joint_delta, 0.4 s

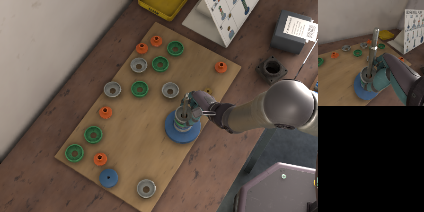R joints -12 52 -20 119 30 -28 55, 543 -106 115, 47 16 -87, 32 -95 0, 37, tips 15 8 124, 15 75 125, 7 45 63, -10 42 56, -22 41 51. Torso joints 786. Camera 515 514 1500, 7 -41 -91, -98 -20 1

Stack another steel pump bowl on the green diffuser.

R504512505496498492505485t500512499i501488498m500499500r500500500l500500500
